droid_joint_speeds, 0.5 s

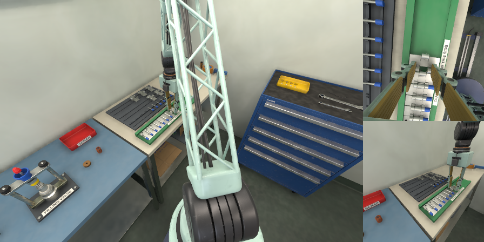R joints 43 41 111 0 28 -133, 554 -489 50, 0 0 -100, -100 -1 0, 41. Torso joints 153. Camera 28 143 726, 42 -58 -70, -81 -58 0

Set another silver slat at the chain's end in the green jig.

[-0.02, 0.00, 0.03, 0.00, -0.03, 0.02, 0.82, 0.000]
